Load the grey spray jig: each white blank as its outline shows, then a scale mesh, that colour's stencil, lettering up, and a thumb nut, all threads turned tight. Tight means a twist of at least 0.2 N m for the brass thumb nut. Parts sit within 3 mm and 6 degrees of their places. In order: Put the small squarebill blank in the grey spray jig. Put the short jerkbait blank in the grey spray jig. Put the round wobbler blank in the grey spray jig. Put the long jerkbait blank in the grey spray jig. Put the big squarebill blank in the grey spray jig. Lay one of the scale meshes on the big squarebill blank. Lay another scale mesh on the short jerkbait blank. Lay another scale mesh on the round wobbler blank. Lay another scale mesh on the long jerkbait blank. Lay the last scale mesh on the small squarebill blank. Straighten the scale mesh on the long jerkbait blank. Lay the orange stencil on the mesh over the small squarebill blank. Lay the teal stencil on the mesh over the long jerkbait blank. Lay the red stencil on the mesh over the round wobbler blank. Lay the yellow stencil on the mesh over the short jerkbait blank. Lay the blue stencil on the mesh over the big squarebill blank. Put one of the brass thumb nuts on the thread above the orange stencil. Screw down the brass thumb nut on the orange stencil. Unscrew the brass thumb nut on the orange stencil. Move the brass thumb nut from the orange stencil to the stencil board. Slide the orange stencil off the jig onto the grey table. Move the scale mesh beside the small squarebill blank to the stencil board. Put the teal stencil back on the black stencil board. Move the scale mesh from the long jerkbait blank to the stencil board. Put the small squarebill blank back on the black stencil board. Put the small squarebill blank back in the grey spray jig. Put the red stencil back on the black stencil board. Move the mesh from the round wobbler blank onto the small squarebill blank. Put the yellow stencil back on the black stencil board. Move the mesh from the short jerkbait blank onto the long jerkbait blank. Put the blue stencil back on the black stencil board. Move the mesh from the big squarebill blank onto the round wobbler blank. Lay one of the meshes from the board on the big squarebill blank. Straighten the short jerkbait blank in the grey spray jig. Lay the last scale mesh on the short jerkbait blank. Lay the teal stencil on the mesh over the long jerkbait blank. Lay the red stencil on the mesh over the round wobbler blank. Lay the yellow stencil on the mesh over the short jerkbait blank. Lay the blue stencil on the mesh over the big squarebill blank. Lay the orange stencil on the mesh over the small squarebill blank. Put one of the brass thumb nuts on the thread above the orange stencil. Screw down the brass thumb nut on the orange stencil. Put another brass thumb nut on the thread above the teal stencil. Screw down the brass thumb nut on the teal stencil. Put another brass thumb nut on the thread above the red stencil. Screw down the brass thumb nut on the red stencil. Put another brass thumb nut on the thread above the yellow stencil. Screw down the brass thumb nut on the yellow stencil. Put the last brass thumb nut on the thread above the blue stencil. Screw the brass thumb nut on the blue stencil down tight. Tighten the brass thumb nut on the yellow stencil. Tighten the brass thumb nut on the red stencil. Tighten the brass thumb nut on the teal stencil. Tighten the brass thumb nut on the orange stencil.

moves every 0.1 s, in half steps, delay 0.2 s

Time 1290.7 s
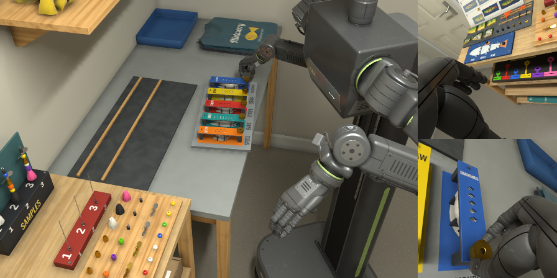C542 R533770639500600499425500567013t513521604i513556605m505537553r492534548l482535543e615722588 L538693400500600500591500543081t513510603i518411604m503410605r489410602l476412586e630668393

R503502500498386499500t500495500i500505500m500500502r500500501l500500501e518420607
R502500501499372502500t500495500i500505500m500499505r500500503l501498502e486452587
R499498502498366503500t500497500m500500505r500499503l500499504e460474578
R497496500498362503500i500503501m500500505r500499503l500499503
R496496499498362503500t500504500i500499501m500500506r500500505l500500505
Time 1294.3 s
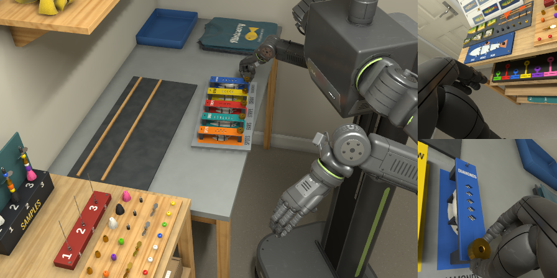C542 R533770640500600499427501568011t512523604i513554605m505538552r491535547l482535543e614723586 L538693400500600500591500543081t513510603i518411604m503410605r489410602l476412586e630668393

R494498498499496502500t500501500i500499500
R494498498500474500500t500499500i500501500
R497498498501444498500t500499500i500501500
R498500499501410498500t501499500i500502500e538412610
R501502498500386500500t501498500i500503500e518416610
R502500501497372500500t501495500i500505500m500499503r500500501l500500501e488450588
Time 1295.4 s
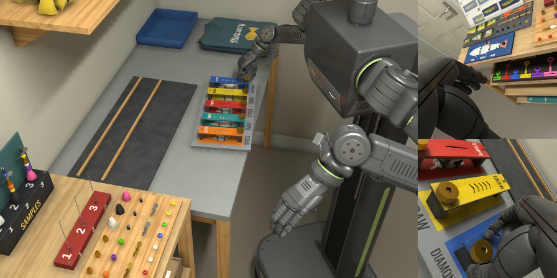C542 R533771639501600501412501452021t512516604i512563606m505536560r492534551l482533547e611707614 L538693400500600500591500542081t513510603i518411604m503410605r489410602l476412586e630668393

R500498500497380500500t500502500i500494500e406422597
R500498503498406499500t499503499i500497499e417430576
R500498500498458499500t500508498i501494498m500500498r500500499l500500499
R500498500498510499500t501512497i502490497m500500497r500500497l501500498e501482508
R501498498500554500500t501514497i502489497
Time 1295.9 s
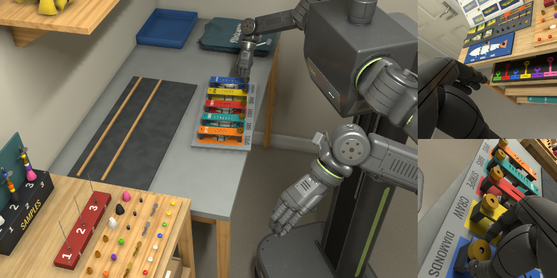C542 R532770639500600500471500404012t513521604i513555605m505537562r492534555l482533550e594694631 L537693400500600500591500543081t513510603i518411604m503410605r489410602l476412586e630668393

R501498498500580500500t501515496i501489497m500500497l501500498e565528459
R503498500500592500500m500500497r500500498l501500498e578558428
R500498500500598500500t503515496r500500498e576564417
R500498500500600500500t504515496m500500497r500500498l500500498
R500500500500602500500r500500498l500500498
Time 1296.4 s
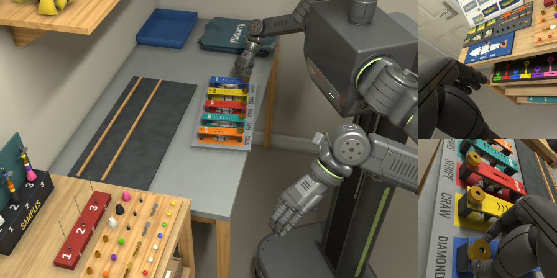C542 R533770639501600499427500431010t511522604i513554605m505537557r492534551l483533547e606701622 L538693400500600500591500543081t513510603i518411604m503410605r489410602l476412586e630668393

R500500500502600501500
R500498500502600501500t505514496m500500498r500500498l500501498
R500498500502600501500
R500498500502600501500
R499498502502600501500t506514496m500501499r500501499l500501499e504578396
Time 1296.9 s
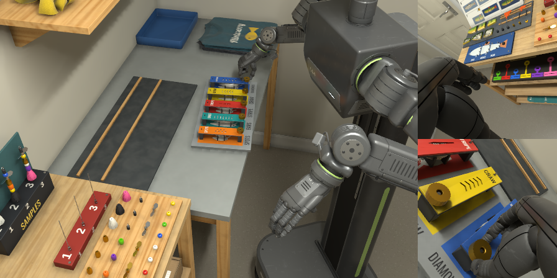C542 R533771639501600500400501498010t510523604i513554605m506537554r492534549l482534544e618705609 L538693400500600500591500543081t513510603i518411604m503410605r489410602l476412586e630668393

R499498502502598501500
R499498502502590501500
R500498500500574500500e466566415
R500500500500548500500t508514496r500501499l500501500
R499500502501526498500
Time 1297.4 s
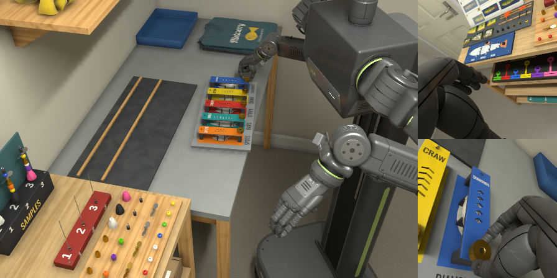C542 R533770639500600499420501560011t509523604i513554605m506538553r492535548l482534543e616721589 L538693400500600500591500543081t513510603i518411604m503410605r489410602l476412586e630668392

hold
hold
hold
Rt510515496r499501500
hold
Rt508511498i501492498
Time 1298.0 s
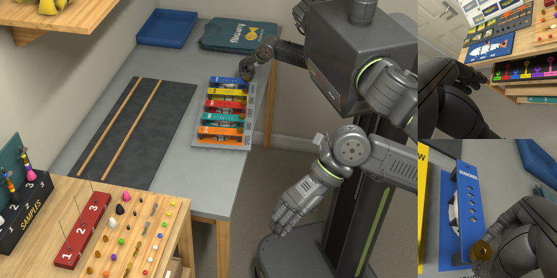C542 R533770639501600500427501568011t509522604i513554605m506538553r491536547l482535543e614724586 L538693400500600500591500543081t513510603i518411604m503410605r489410602l476412586e630668392

R500500500499500502500t503504499i500497499r501500500
Rt500499500i500501500r501499500
Rt500499500
R500500503t500498500i500502500
Rt501498500i500502500
Rt501494500i500506500m500500501r500500501l500499501
Rt502494500i499507500m500499505r500499503
R500500500t502496500m500500505l500499502
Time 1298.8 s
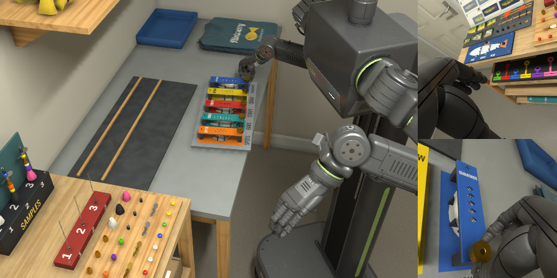C542 R533770639500600499427501568016t509519604i513557605m506538553r492535547l482535543e614723586 L538693400500600500591500543081t513510603i518411604m503410605r489410602l476412586e630668393

Rt502498500m500500505r499499506l501499505
Ri500502500m500500505l501499504
Rt501500500l500500503
Rr500500502l500500501
R502502501l500500501
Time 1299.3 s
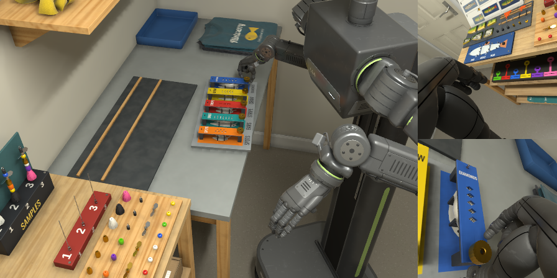C542 R533770639500600499427501568024t512514604i512564605m506537561r491534554l482534548e614723586 L538693400500600500591500543081t513510603i518411604m503410605r489410602l476412586e630668393

Rl500499502
Rl500500501
Rl500500501
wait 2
R499494502
R499484502
R499476502
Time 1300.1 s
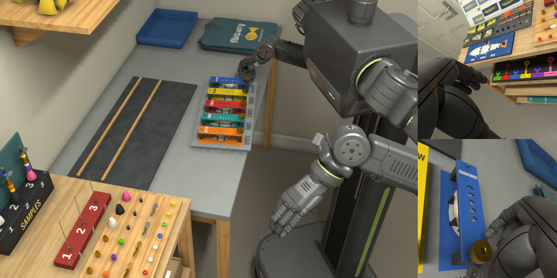C542 R533770639500600499427501568024t512514604i512565605m506537562r492534555l482533550e614723585 L538693400500600500591500543081t513510603i518411604m503410605r489410602l476412586e630668393

R500472500
R500478500e507490510
hold
hold
hold
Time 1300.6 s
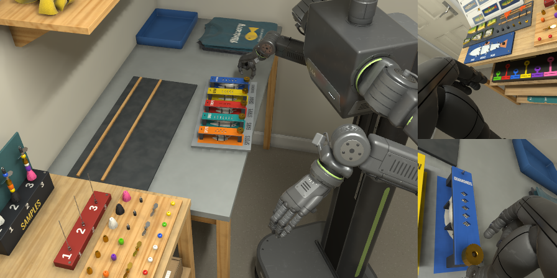C542 R533766639500600499427501568024t512514604i512565605m506537562r492534555l482533550e615722587 L538693400500600500591500543081t513510603i518411604m503410605r489410602l476412586e630668393

hold
Rt501499501i500501501m500500501
Rt501494501i501507501m499500510
Rt500485501i504516501m498511529
Rt500479499i505518500m499537540
Rt500481498i505515499m500549532
Ri504509498m501541515
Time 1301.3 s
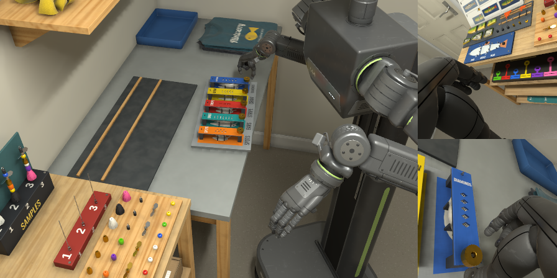C542 R533766639500600499427501568041t512505605i515576606m504540582r492534555l482533550e615722587 L538693400500600500591500543081t513510603i518411604m503410605r489410602l476412586e630668393

Rm502523502
hold
Ri501502499
hold
R500500503499496502500t500510501i500495500m500495499
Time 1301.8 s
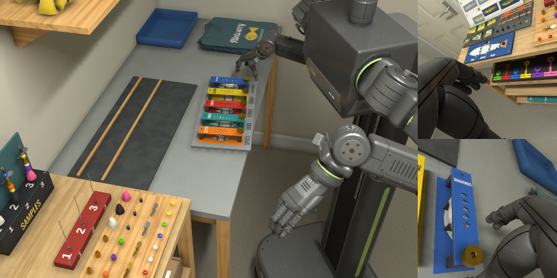C542 R533766639500600499427501568081t513490603i519587605m506589606r492534555l482533550e615722587 L538693400500600500591500543081t513510603i518411604m503410605r489410602l476412586e630668393

R500500503499490502500t500516501i500490500m500489499
R500500503500476500500t500515501m500489500
R502500501500458500500t500512500i500495498m500487500
R500500500500440500500i500494499m500488500
R502502501500428500500t500507500i500489500m500488500e524436575
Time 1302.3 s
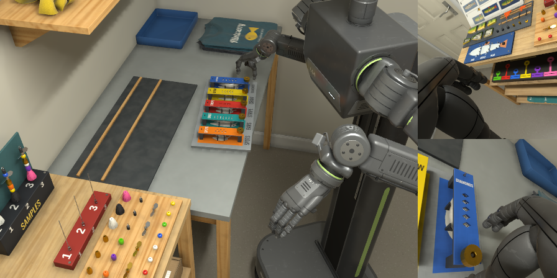C542 R533766639500600499421500561060t513505605i520576606m506579605r492534555l482533550e617718592 L538693400500600500591500543081t513510603i518411604m503410605r489410602l476412586e630668393

R500502503500422500500t500506500i500494500m500495500e508456560
R500500503499418502500t500504500i500495500m500496500e489484539
R499500502500418503500i500499500m500499500e478494533
R497498500500416503500t500506499i500496499m500496499r500500499l501500499
R497500500500416503500t500501500i500499500m500499500r500500501l501499500
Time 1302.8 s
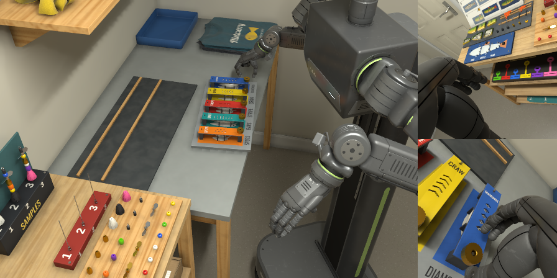C542 R533766640501600499401501512041t513513605i520567605m506566605r492534555l482533550e618710603 L538693400500600500591500542081t513510603i518411604m503410605r489410602l476412586e630668393

R499500502499418502500t500506500i500496500m500496500r500500499l500500499
R500500503499418502500t500498501i500500501m500500501r500500501l500500501
R500500500500418500500t500498500
R500500500502418501500
R500500500502418501500t500498500m500501500e448466561
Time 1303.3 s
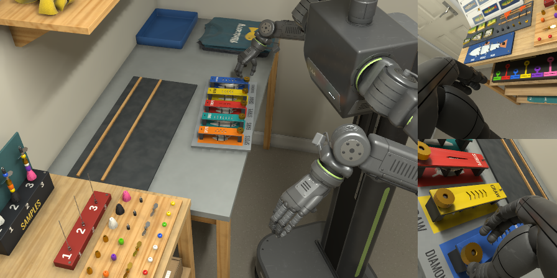C542 R533766640500600499412500452034t513517605i520564606m506563605r492534555l482533550e611706615 L538693400500600500591500542081t513510603i518411604m503410605r489410602l476412586e630668393

R500498500499420502500e446448570
R500500500500424500500e445442569
R500500500500438500500
R499500502500454500500e464466533
R502500501500472500500
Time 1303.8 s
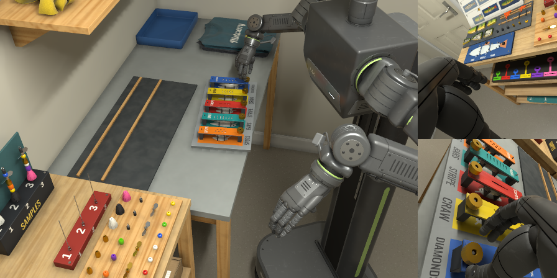C542 R533766639500600500454500411038t512514605i520565606m506564605r492534556l482533551e600697628 L538693400500600500591500542081t513510603i518411604m503410605r489410602l476412586e630668392

hold
hold
hold
hold
R500502497
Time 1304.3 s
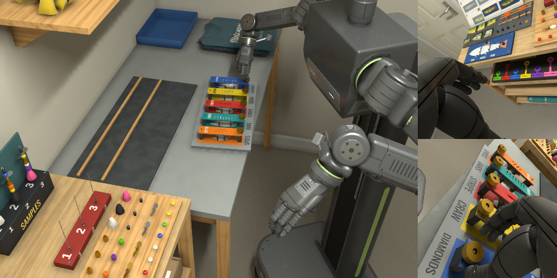C542 R533766640500600500469499405038t512514605i520565606m506564605r492534556l482533551e596694630 L538693400500600500591500543081t513510603i518411604m503410605r489410602l476412586e630668393

R501506496501500498500
R501512496
R500516497
R500518500
R500516500t500503500i500496500m500497500
R500510500t500509500i500490500m500491500e491498506
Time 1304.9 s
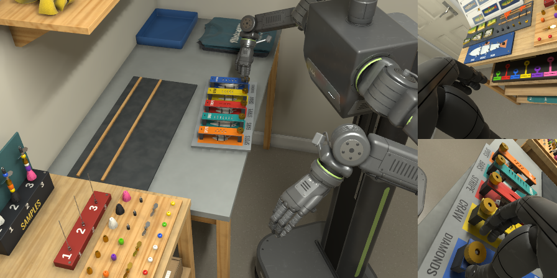C542 R533769639500600500469500405038t512514605i520565606m506564605r492534556l482533551e596696630 L538693400500600500591500543081t513510603i518411604m503410605r489410602l476412586e630668393

R500504500498500499500t500508500i500492500m500492500l500500499e491488508
Rt501509499i500496499m500496499r500500499e493488510
Rt500501500i500496500m500498500
Rt500502499i500497499m500498499
Rt501511497i500493498m499494498r500500499l500500499
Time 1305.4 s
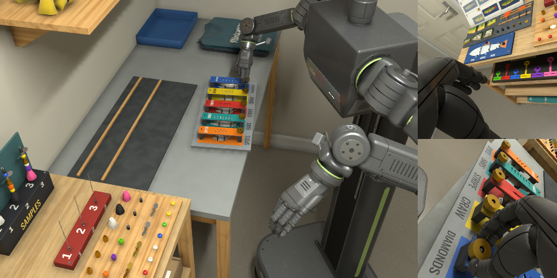C542 R533770639501600499469500405022t513522605i520557605m506557605r492534555l482533550e594694631 L538693400500600500591500543081t513510603i518411604m503410605r489410602l476412586e630668393

Rt501514496i499492498m499493498r500500497l501500498
Rt501512497m500495499
Rt501514496i499493498m500494498l501500498
Rt502516495i499491497m500493497r500500498l500500498
Rr500500498
Rt502517495i498491497m500492497r500500498l500500498
Rr500500498
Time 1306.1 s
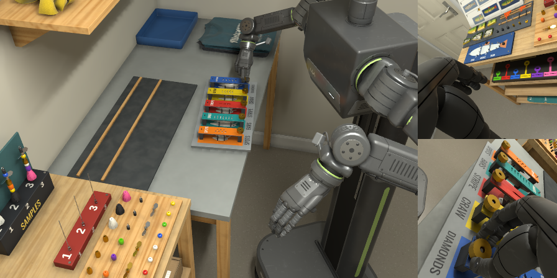C542 R533770639501600499469500405018t513524604i521554605m505554605r492534551l482533546e594694631 L538693400500600500591500543081t513510603i518411604m503410605r489410602l476412586e630668393

hold
R501498498r500501498l500501498
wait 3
R501498498500508500500r500501499l500501499
R501498498502516501500
R501498498502524501500
R501498498502530501500
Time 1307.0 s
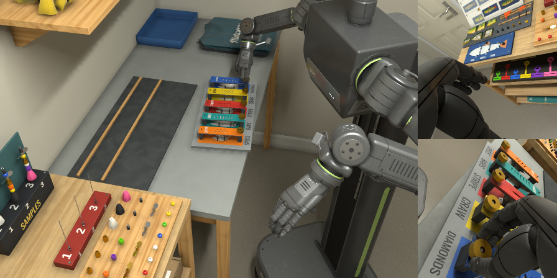C542 R533770639501600499467500406018t512524604i520554605m505554605r492535548l482535543e596694631 L538693400500600500591500543081t513510603i518411604m503410605r489410602l476412586e630668393

R500498500500534500500
R500498500500536500500t504520493i498490497m500491497r499501499
R500498500500532500500t506522492i498488496m500490496
R501498498500526500500t507524491i498487496m499489496
R501498498499516502500t507522492i498488496m499491496e516510485
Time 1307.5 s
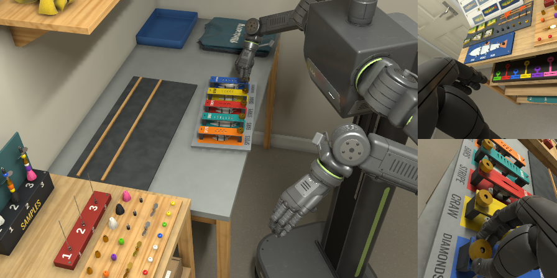C542 R533770639501600500446500416017t510524604i520554605m506554605r491536547l482535543e601696628 L538693400500600500591500543081t513510603i518411604m503410605r489410602l476412586e630668393

Rt508524491i498487496m499490496
hold
Rt509524491
hold
Rt510523491m500491496
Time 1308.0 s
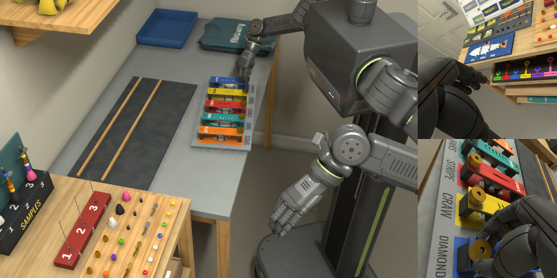C542 R533770639500600499439499421016t509524604i520553605m505553605r491536547l482535543e603697626 L538693400500600500591500543081t513510603i518411604m503410605r489410602l476412586e630668393

R501498498501506498500t510522492i498488496m500492497
R501498498501512498500e513508489
R501498498502520501500
R501498498502522501500t510521493i498489496e519520477
R501498498500520500500t511520493m499493497
hold
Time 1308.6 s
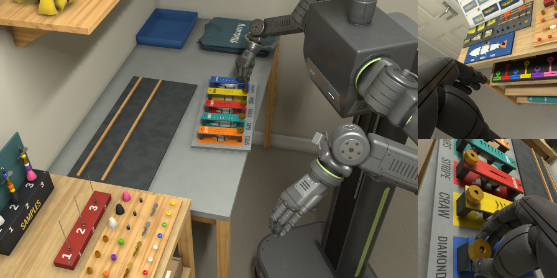C542 R533770639500600500432500427016t509524604i520553605m505553605r491536547l482535543e605699624 L537693400500600500591500543081t513510603i518411604m503410605r489410602l476412586e630668393

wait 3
Rt513524490i497487495m500491496
Rt513525490
hold
hold
Rt514525490
hold
hold
Rt508513497i499493498m500496499
R502498497498502499500t499500500i500499500m500500501
Rt500499500i500501500m500501500
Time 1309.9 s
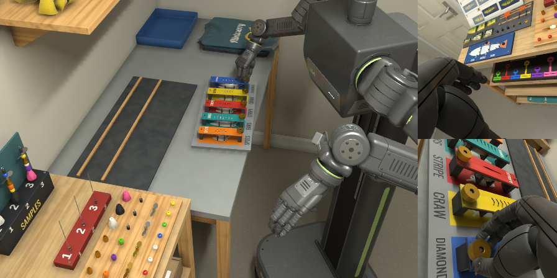C542 R533770639500600500429500430017t510524604i520553605m505553605r491536547l482535543e606700623 L538693400500600500591500543081t513510603i518411604m503410605r489410602l476412586e630668393

Rt500499500i500502500m500502500
R503500500t502499500i500503500m500502499
Rt502498500i500503500m500503500
Rt503494500i500506500m500506500r500499503l500499503
R500500500t503495500m500506500
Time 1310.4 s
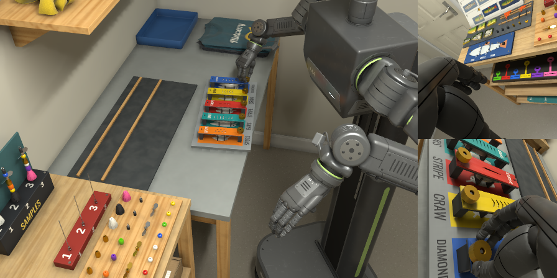C542 R533770639501600499428500431023t509521604i520556605m505556605r491536547l482535543e606700623 L538693400500600500591500543081t513510603i518411604m503410605r489410602l476412586e630668393

Rt502497500m500504500r500498506l501498505
Rt501500500l500500503
Rt501501500r500500503
Rr500500502l500500501
R500500500502500501500
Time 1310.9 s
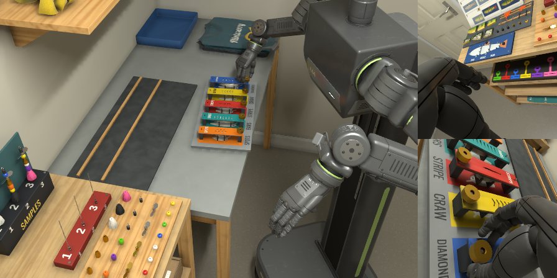C542 R533770639501600499428500431032t512517604i520561605m505561605r491534553l481534548e606700623 L538693400500600500591500543081t513510603i518411604m503410605r489410602l476412586e630668393

R499502502t500503500i500497500m501498500r500500502l501499502
Rt500508500i500491500m501492500
Rt500511500i500489500m500489500
R500500500t501506499i499497499m500498499
Rt501515496i499495498m499497498r500500498l500500498
Rt503524491i498491496m499493496
